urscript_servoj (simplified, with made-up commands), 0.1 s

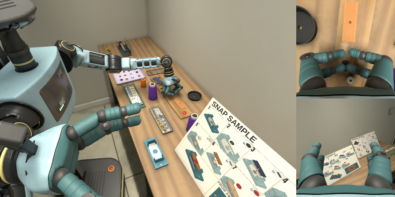R joints 21 51 47 142 -119 89 -58, 408 -393 491, 100 -3 -7, -4 -97 -22, 112, tips 19 -66 131, 19 66 131, -19 66 131, -19 -66 131. L joints 47 32 -31 60 -117 83 -148, 606 275 10, 17 -35 -92, -90 -44 0, 5, tips 19 13 106, 19 -8 102, -19 -8 102, -19 8 102. Torso joints 647. Base. Camera 433 -515 703, 2 75 -66, 100 -6 -4
right: servoj([0.3630, 0.8846, 0.8211, 2.4814, -2.0806, 1.5563, -1.0094])
right: rq_move(0)
right: set_thumb([0.019, -0.066, 0.131])
right: set_index([0.019, 0.066, 0.131])
right: set_middle([-0.019, 0.066, 0.131])
right: set_ring([-0.019, -0.066, 0.131])
left: servoj([0.8148, 0.5531, -0.5367, 1.0463, -2.0503, 1.4410, -2.5763])
left: rq_move(243)
left: set_thumb([0.019, 0.013, 0.106])
left: set_index([0.019, -0.008, 0.102])
left: set_middle([-0.019, -0.008, 0.102])
left: set_ring([-0.019, 0.008, 0.102])
set_torso([0.647])
set_base([0.000, 0.000, 0.0000])

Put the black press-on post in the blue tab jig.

left: servoj([0.8103, 0.5548, -0.5373, 1.0489, -2.0505, 1.4373, -2.5763])
left: rq_move(215)
left: set_thumb([0.019, 0.017, 0.108])
left: set_index([0.019, -0.017, 0.109])
left: set_middle([-0.019, -0.017, 0.109])
left: set_ring([-0.019, 0.017, 0.109])
set_base([0.000, 0.000, 0.0001])
